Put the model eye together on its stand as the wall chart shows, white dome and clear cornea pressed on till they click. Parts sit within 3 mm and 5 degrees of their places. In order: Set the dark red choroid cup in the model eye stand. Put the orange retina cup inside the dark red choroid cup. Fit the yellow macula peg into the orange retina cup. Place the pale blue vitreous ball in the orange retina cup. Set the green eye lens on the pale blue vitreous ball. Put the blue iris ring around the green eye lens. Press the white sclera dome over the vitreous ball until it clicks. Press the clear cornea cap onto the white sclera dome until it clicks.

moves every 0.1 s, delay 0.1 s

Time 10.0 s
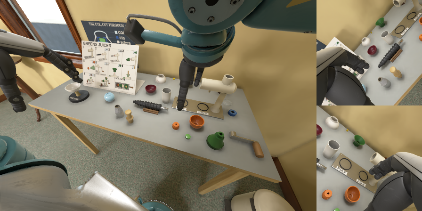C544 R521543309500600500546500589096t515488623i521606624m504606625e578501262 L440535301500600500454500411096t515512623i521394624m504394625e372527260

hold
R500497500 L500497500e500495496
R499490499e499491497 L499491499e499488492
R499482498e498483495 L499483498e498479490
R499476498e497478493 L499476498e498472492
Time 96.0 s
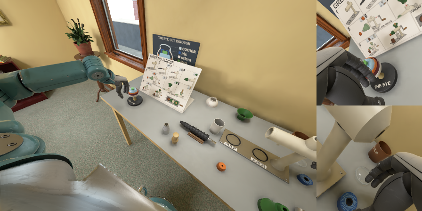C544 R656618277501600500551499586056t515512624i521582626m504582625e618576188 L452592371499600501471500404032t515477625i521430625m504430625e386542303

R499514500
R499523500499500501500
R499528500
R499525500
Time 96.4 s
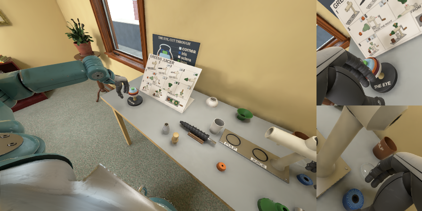C544 R656625277500600500551501586056t515512624i521582626m504582625e617578189 L452592371499600501471500404032t515477625i521430625m504430625e386542304

R499518499
R500509500
hold
hold
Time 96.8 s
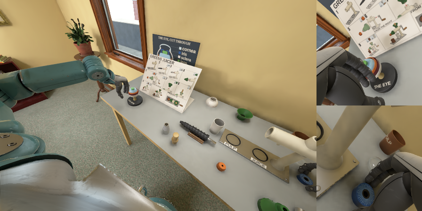C544 R655632277500600499551501586056t515512624i521582626m504582625e615582189 L452592371499600501471500404032t515477625i521430625m504430625e386542304

hold
Rt500503500i500497500m500497500
Rt500508500i500492500m500492500
Rt500512500i500488500m500488500
Rt500511500i500488500m500488500
Rt500511500m500489500
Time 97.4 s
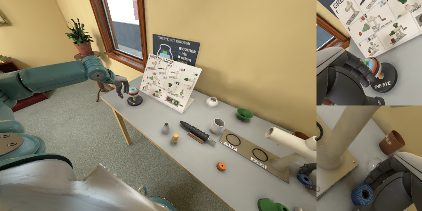C544 R656631277500600500551501586038t515520625i521573626m504573625e615582189 L452592371499600501471500404032t515477625i521430625m504430625e386542304

Rt500498500i500499500m500495500
Rt500503499i500497499m500500499
Rt501507498i500494499m500500499
Rt500507499i500496499m500501499
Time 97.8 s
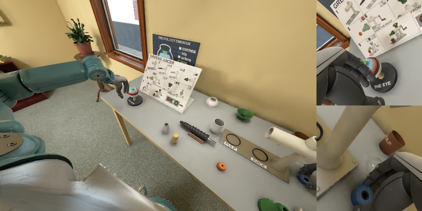C544 R656631277500600500551501586035t515520625i521570626m504569626e615581189 L452592371499600501471500404032t515477625i521430625m504430625e386542304

Rt500507499i500496499m500498500
Rt500506499i500495499
Rt501506499
hold
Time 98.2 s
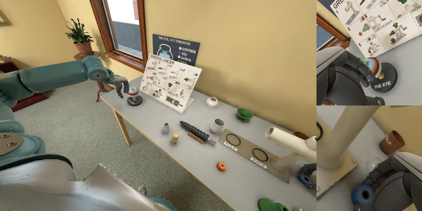C544 R656631277500600500551501586034t515521624i522570626m504570626e615582189 L452592371499600501471500404032t515477625i521430625m504430625e386542304

R500499500
R500493500
R501484501500499500500i499495499
R504474504500497500500t501507499m500498499
R507466507500495500500
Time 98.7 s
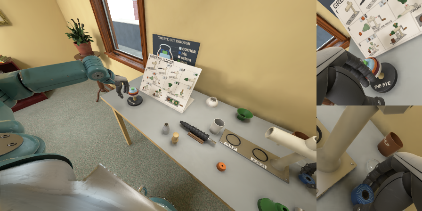C544 R656628277500600500550500586034t515521624i522570626m504569626e616580189 L452592371499600501471500404032t515477625i521430625m504430625e386542304

R510461510500492500500
R512459513500491500500
R513455515500489500500
R513451517500488500500
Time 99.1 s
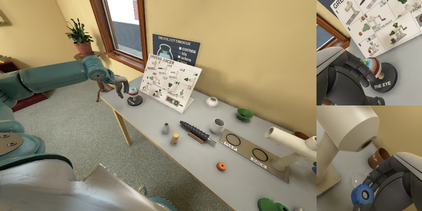C544 R660612281500600500541500591034t515521624i521570626m504569625e620575194 L452592371499600501471500404032t515477625i521430625m504430625e386542304

R512447521500487500500
R509444524500486500500t501508499i500494499
R504443526500486500500
R497444528500487500500
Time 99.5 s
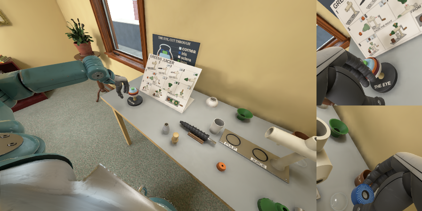C544 R664590289500600499523501597034t515521624i521570626m504569625e625566210 L452592371499600501471500404032t515477625i521430625m504430625e386542304

R483450531501489499500
R469458533501491499500
R457471532500495500500
R449482530
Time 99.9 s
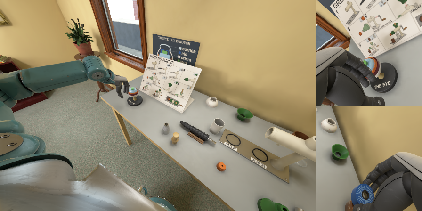C544 R658570302500600500506500600034t515521625i521570626m504569625e624555226 L452592371499600501471500404032t515477625i521430625m504430625e386542304

R444493527500502500500
R441500524500504500500
R440506522501505500500
R441510520501507500500
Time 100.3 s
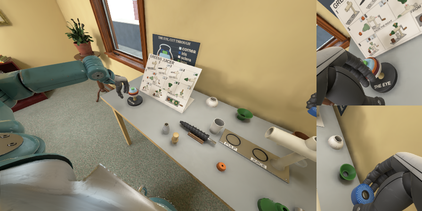C544 R635565314500600499508501600034t515521625i521570626m504569625e621558234 L452592371499600501471500404032t515477625i521430625m504430625e386542304

R441513520500508501500
R441516520500507501500
R442518520500505501500
R443520520500503501500
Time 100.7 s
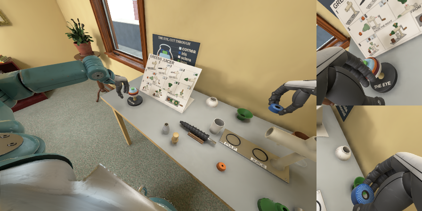C544 R610570322500600500518500598034t515521625i521570626m504569625e615564241 L452592371499600501471500404032t515477625i521430625m504430625e386542304

R445522521500499501500
R447524522500494500500
R453524522500489500500
R461521521501487500500
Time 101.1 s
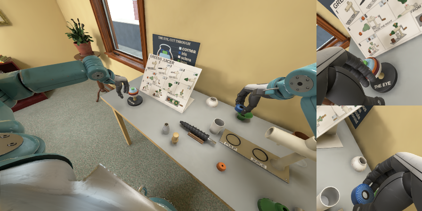C544 R586580331500600500517500599034t515521625i521570626m504569625e605570251 L452592371499600501471500404032t515477625i521430625m504430625e386542304

R472516516501488500500
R483510511500490500500
R492505506
hold
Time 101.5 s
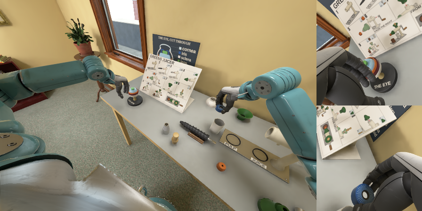C544 R573587338500600500500500600034t515521625i521570626m504569625e598572255 L452592371499600501471500404032t515477625i521430625m504430625e386542304

R500500500501500501500
hold
R501500500500500500500
hold
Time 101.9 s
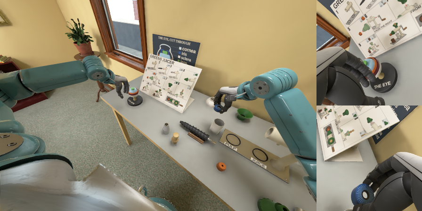C544 R572587339499600500499500600034t515521625i521570626m504569625e598572255 L452592371499600501471500404032t515477625i521430625m504430625e386542304

hold
B501503507
B504507519
B507512533
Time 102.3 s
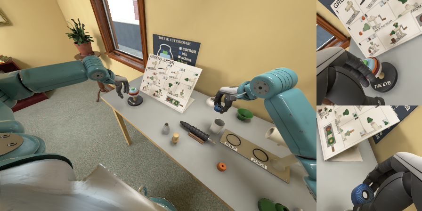C544 R572587339500600500499500600034t515521625i521570626m504569625e597572256 L452592371499600501471500404032t515477625i521430625m504430625e386542304

R498500501 B509516545
B511520555
B512523562
B513526568
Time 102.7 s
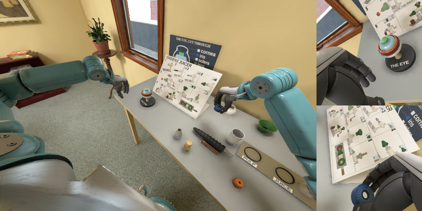C544 R572587339500600500499500600034t515521625i521570626m504569625e598572256 L452592371499600501471500404032t515477625i521430625m504430625e386542304

B513527572
B513527573
B513526571
B512524566
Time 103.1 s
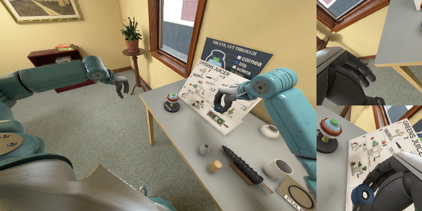C544 R572587339500600500499500600034t515521625i521570626m504569625e598572255 L452592371499600501471500404032t515477625i521430625m504430625e386542303

B511522559
B510518550
B508514539
Rt500507499i499494499 L501499499500500500500 B505509527
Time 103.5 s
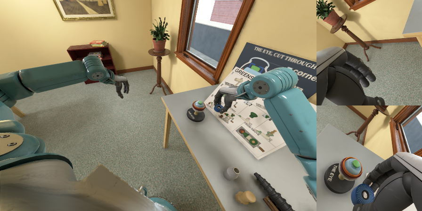C544 R573587339500600500499500600034t515521625i521570626m504569625e598572255 L452593371500600501471500404032t515477625i521430625m504430625e386542303

L501499499 B502505513
hold
hold
hold
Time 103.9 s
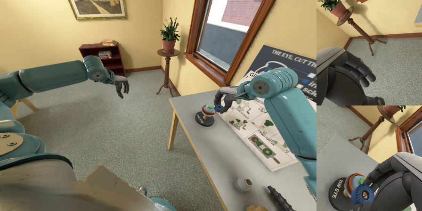C544 R573587339500600500499500600034t515521625i521570626m504569625e598572256 L452592371500600501471500404032t515477625i521430625m504430625e386542303

hold
hold
hold
hold
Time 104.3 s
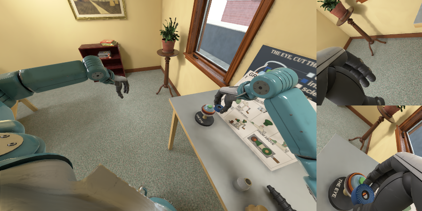C544 R572587339500600500499500600034t515521625i521570626m504569625e598572255 L452592371500600501471500404032t515477625i521430625m504430625e386542303

R501500507500498500500
R503500515500495500500
R504501527
R504503536500500500500
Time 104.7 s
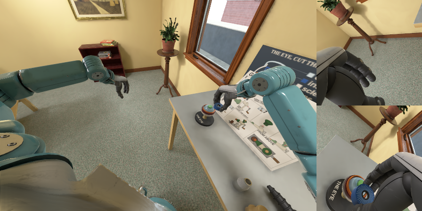C544 R573587343500600500495500600034t515521625i521570626m504569625e597571257 L452592371500600501471500404032t515477625i521430625m504430625e386542303

R503509536500503500500
R503514531501505499500
R502516522501503499500
R500514513
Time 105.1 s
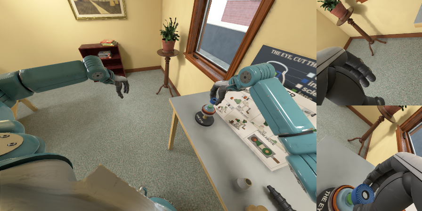C544 R575591357500600500499500600034t515521625i521570626m504569625e589565265 L452592371500600501471500404032t515477625i521430625m504430625e386542303

R499509506
hold
hold
hold
R500505500
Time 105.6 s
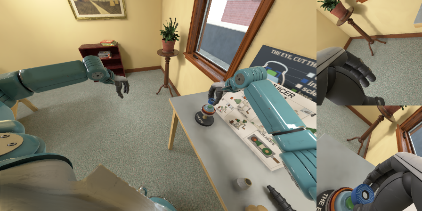C544 R575594360500600500499500600034t515521625i521570626m504569625e587565267 L452592371500600501471500404032t515477625i521430625m504430625e386542303

R501511500
R501516499499500501500
R501518499
R500516500
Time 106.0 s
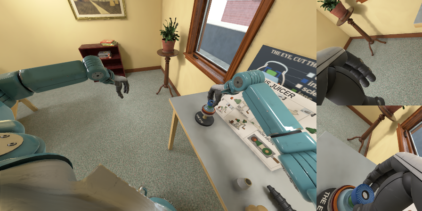C544 R575599359500600499499501600034t515521625i521570626m504569625e586567266 L452592371500600501471500404032t515477625i521430625m504430625e386542303

R500511500
R500505500
hold
hold
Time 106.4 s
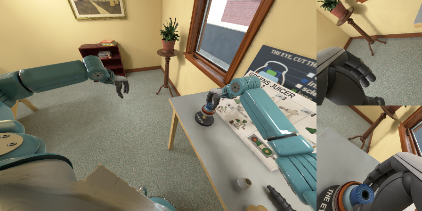C544 R575603359499600499499501600034t515521625i521570626m504569625e586569265 L452592371500600501471500404032t515477625i521430625m504430625e386542303

hold
Rt500504500i500497500m500499500
Rt500501500i500499500m500499500
Rt500499500i500501500m500501500
Rt500498500i500502500m500502500
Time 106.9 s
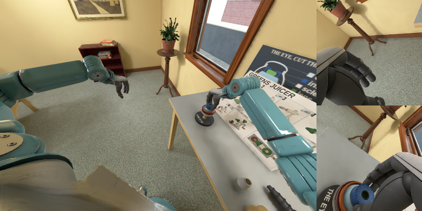C544 R575603359499600499499501600035t515520625i521570626m504569626e586569265 L452592371500600501471500404032t515477625i521430625m504430625e386542303

Rt500498500i500503500m500503500
Rt500497500i500503500m500503500
Rt500496500i500506500m500507500
Rt500497500
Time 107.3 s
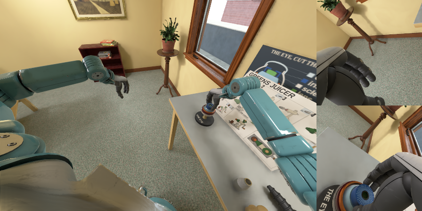C544 R575603359499600499499501600040t515518625i521573626m504572626e586569265 L452592371500600501471500404032t515477625i521430625m504430625e386542303

Rt500499500
hold
hold
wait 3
R501492500t501496500i500504500m500504500
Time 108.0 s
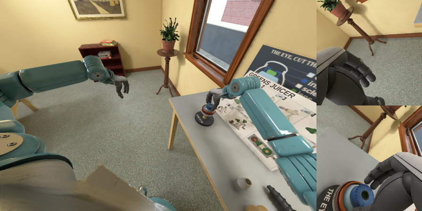C544 R575603359499600499499501600048t515515625i521578626m504578626e586569265 L452592371500600501471500404032t515477625i521430625m504430625e386542303

R504483499500502500500t501491500i500509500m500510500
R513471498500508500500t500485500i500514500m500514500
R523463495500515500500t500483499i500517499m500517499
R532457493500520500500t500482499i500518499m500518500
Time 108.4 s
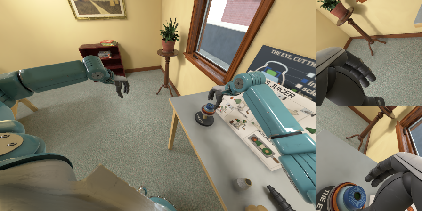C544 R577597359499600499504501600064t515508625i521586626m504587626e587566266 L452592371500600501471500404032t515477625i521430625m504430625e386542303

R538455490500523500500i500511499
R542454487500524500500t500493499i500506499
R544456483500523500500
R546459478500520500500
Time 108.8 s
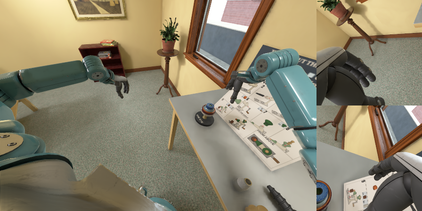C544 R593578355499600500535500594096t515490624i521603625m504604626e593558265 L452592371500600501471500404032t515477625i521430625m504430625e386542303

R546464472500517499500e523481489
R546469467500513499500
R545474462499509500500
R545477459499507500500
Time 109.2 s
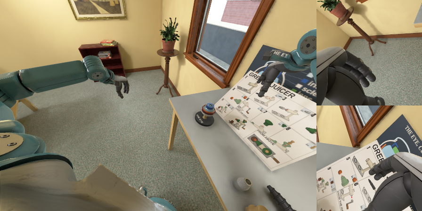C544 R612562343499600501558500582096t515489624i521604625m504604626e602551260 L452592371500600501471500404032t515477625i521430625m504430625e386542303

R544481457500505500500
R545484456500504500500
R545486455499504500500
R546490455499505500500
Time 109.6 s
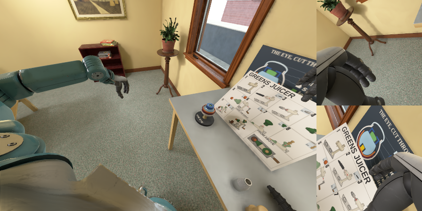C544 R631554325499600501564500576096t515489624i521604625m504604626e614550249 L452592371500600501471500404032t515477625i521430625m504430625e386542303

R546496456500505500500
R546505456500505500500e519503463
R545515458499505500500
R543526461499505499500
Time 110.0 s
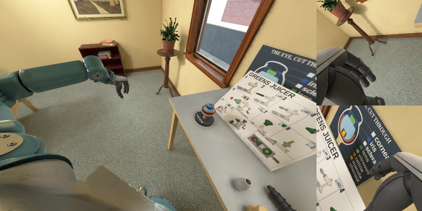C544 R651552306499600501570500572096t515489624i521604625m504604626e622550234 L452592371500600501471500404032t515477625i521430625m504430625e386542303

R540535464500505499500
R536542468500505500500
R534547471500505500500
R531551473500504500500
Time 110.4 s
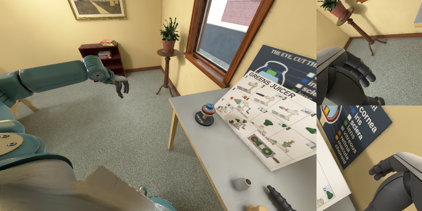C544 R668566291500600500575500566096t515489624i521604625m504604626e626557219 L452592371500600501471500404032t515477625i521430625m504430625e386542303

R529553475500504500500
R527555477500504500500
R525555479500503499500
R522551482500503499500
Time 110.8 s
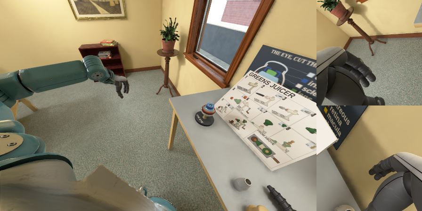C544 R681588280499600500579500562096t515489624i521604625m504604626e625564207 L452592371500600501471500404032t515477625i521430625m504430625e386542303

R518545485
R513534489500502500500
R508522493
R504510497
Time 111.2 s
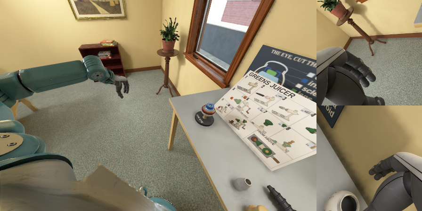C544 R689607273500600500581500559096t515489624i521604625m504604626e623570204 L452592371500600501471500404032t515477625i521430625m504430625e386542303

hold
hold
R499506501
R500513500
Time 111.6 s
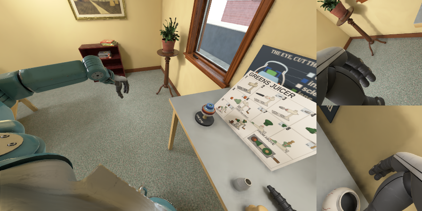C544 R690610272500600500581500559096t515489624i521604625m504604626e623570204 L452592371500600501471500404032t515477625i521430625m504430625e386542303

R500523500
R500530499499500500500
R500533500
R500531500
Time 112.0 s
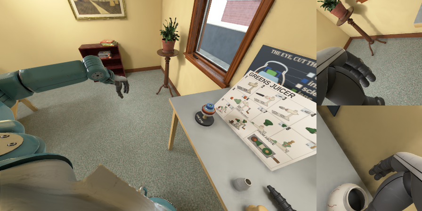C544 R690618272500600500581500559096t515489624i521604625m504604626e622573204 L452592371500600501471500404032t515477625i521430625m504430625e386542303

R500525500
R500518500
R500509500
hold
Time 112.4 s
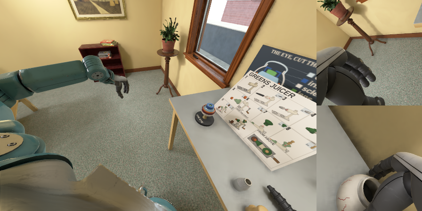C544 R690629272500600500581501559096t515489624i521604625m504604626e620577207 L452592371500600501471500404032t515477625i521430625m504430625e386542303

hold
hold
Rt500508501i500492501m500496500
Rt500513501i500486501m500490500
Rt500513500i500487500m500489499
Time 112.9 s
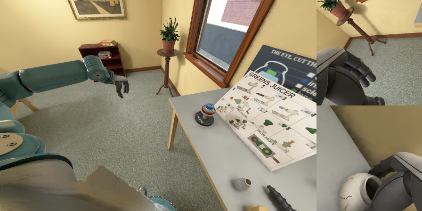C544 R690630272500600500581501559092t515494624i521599625m504603626e620577207 L452592371500600501471500404032t515477625i521430625m504430625e386542303

Rt500510500i500489500m500489500
Rt500497500i500502500m500489500
Rt500512501i500492501m500498500
Rt501527500i499485501m500497500
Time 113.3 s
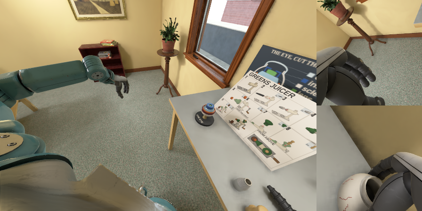C544 R690630272500600500581500559078t515498624i521592625m504590626e620577207 L452592371500600501471500404032t515477625i521430625m504430625e386542303

Rt502539496i499478499m501495499
Rt502536497i499477499m501492500
Rt502534496i499476498m501490499
Ri499475498
hold
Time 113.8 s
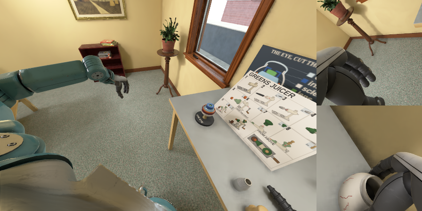C544 R690630272500600500581500559074t515503625i521592625m504592625e620577207 L452592371500600501471500404032t515477625i521430625m504430625e386542303

hold
R499492500
R497483499e504493490
R487473496500498500500e505490478
R476466493500497500500
